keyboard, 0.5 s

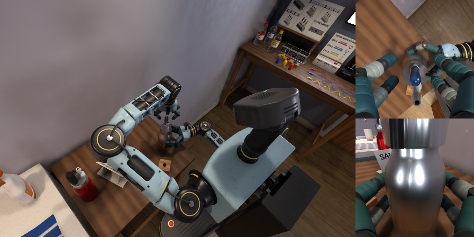R 33 859 560, -95 8 -30, -30 0 95, 66, tips 19 -41 131, 19 42 131, -19 42 131, -19 -41 131. L 27 701 590, 1 97 23, 100 -2 5, 48, tips 18 32 131, 19 -32 131, -19 -32 131, -19 32 131. Base. Camera 951, 9 77 63, 99 -11 0

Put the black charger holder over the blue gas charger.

R> x14 L> a76 r24 s48 k1 x1
